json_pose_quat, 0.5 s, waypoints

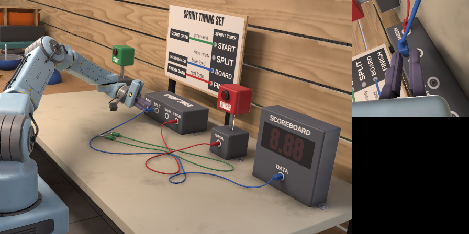R 634 249 72, 41 -85 -34, -12 32 -94, 12. Base. Camera -236 -1077 552, 58 76 -30, 81 -58 8
{"arm": {"position": [0.634, 0.249, 0.072], "rotation": [0.136, -0.171, 0.801, -0.558], "gripper": 0.012}, "base": [0.000, 0.000, 0.000]}

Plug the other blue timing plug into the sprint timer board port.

{"arm": {"position": [0.649, 0.230, 0.069], "rotation": [0.162, -0.147, 0.729, -0.649], "gripper": 0.000}}
